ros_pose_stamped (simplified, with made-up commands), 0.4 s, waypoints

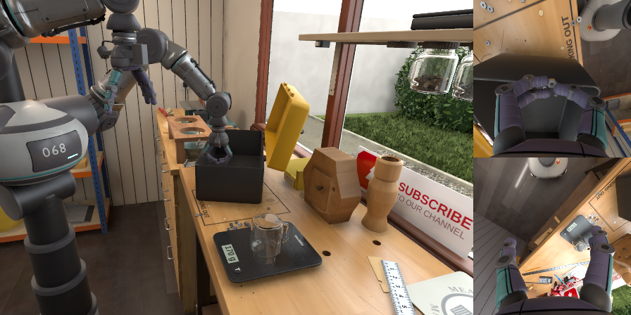R 324 23 357, 0 0 -100, 0 100 0, 83, tips 0 -50 96, 8 49 97, -8 49 97. L 326 322 135, 0 0 -100, -92 -40 0, 3, tips 0 7 83, 8 -9 85, -8 -6 84. Camera 722 -346 462, -42 83 -37, 89 46 3
right_pose: {position: {x: 0.3242, y: 0.0228, z: 0.3573}, orientation: {x: 0.001, y: -1.000, z: 0.000, w: 0.000}}
right_gripper: {position: 0.0832}
right_thumb: {thumb_x: 0.0000, thumb_y: -0.0498, thumb_z: 0.0961}
right_index: {index_x: 0.0076, index_y: 0.0490, index_z: 0.0969}
right_middle: {middle_x: -0.0076, middle_y: 0.0490, middle_z: 0.0969}
left_pose: {position: {x: 0.3256, y: 0.3224, z: 0.1352}, orientation: {x: 0.835, y: -0.550, z: 0.000, w: 0.001}}
left_gripper: {position: 0.0034}
left_thumb: {thumb_x: 0.0000, thumb_y: 0.0073, thumb_z: 0.0834}
left_index: {index_x: 0.0076, index_y: -0.0086, index_z: 0.0847}
left_middle: {middle_x: -0.0076, middle_y: -0.0061, middle_z: 0.0841}

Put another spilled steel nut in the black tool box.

right_pose: {position: {x: 0.3245, y: 0.0228, z: 0.3573}, orientation: {x: 0.001, y: -1.000, z: 0.000, w: 0.000}}
left_pose: {position: {x: 0.3249, y: 0.3264, z: 0.1353}, orientation: {x: 0.835, y: -0.550, z: -0.002, w: 0.000}}
left_gripper: {position: 0.0016}
left_thumb: {thumb_x: 0.0000, thumb_y: 0.0066, thumb_z: 0.0835}
left_index: {index_x: 0.0076, index_y: -0.0066, index_z: 0.0837}
left_middle: {middle_x: -0.0076, middle_y: -0.0068, middle_z: 0.0839}
